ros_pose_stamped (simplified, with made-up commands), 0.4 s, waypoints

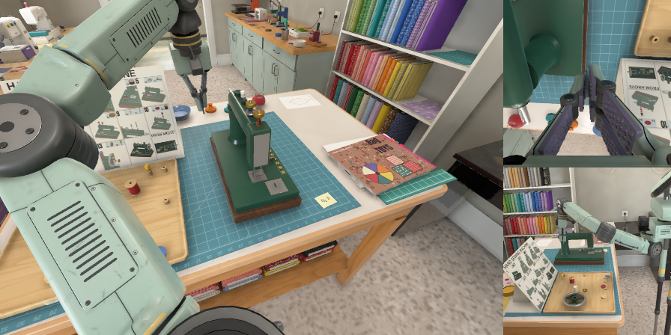R 804 -52 218, 12 -5 -99, -6 100 -6, 3. Base. Head -17 43. Camera 235 -24 481, 70 -22 -68, -30 -96 0
pose: {position: {x: 0.8044, y: -0.0524, z: 0.2175}, orientation: {x: -0.032, y: 0.997, z: -0.029, w: 0.060}}
gripper: {position: 0.0035}
base: {forward: 0.0000, left: 0.0000, turn_left: 0.000}
head: {pan: -0.300, tilt: 0.752}

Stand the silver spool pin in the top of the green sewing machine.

pose: {position: {x: 0.8107, y: -0.1304, z: 0.2728}, orientation: {x: -0.008, y: 0.998, z: -0.021, w: 0.053}}
gripper: {position: 0.0002}
base: {forward: 0.0001, left: 0.0001, turn_left: 0.000}
